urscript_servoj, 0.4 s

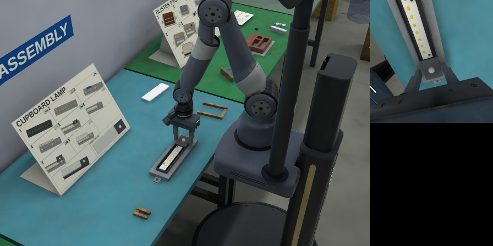R joints -17 33 125 -1 22 -71, 320 80 43, 0 0 -100, 100 -1 0, 52. Torso joints 513. Base. Camera -289 1272 1204, 35 -69 -63, -89 -45 0
servoj([-0.3027, 0.5781, 2.1839, -0.0129, 0.3756, -1.2478])
rq_move(134)
set_torso([0.513])
set_base([0.000, 0.000, 0.0000])

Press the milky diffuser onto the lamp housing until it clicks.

servoj([-0.2940, 0.5229, 2.1787, -0.0122, 0.4370, -1.2576])
rq_move(106)
set_base([0.000, 0.000, 0.0003])
